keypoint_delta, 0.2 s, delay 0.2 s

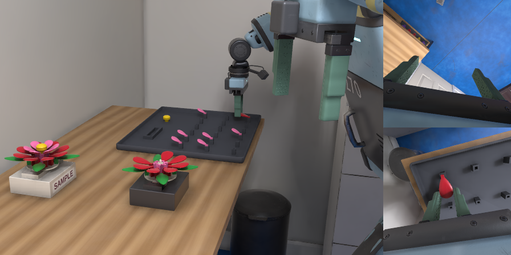R 165 433 1519, 3 100 -2, -25 -1 -97, 26. L 139 139 561, -1 100 0, 27 0 -96, 110. Base. Camera 470, 1 31 95, 100 -2 0

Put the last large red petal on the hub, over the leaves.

R500496500498500493502500508 L500500500
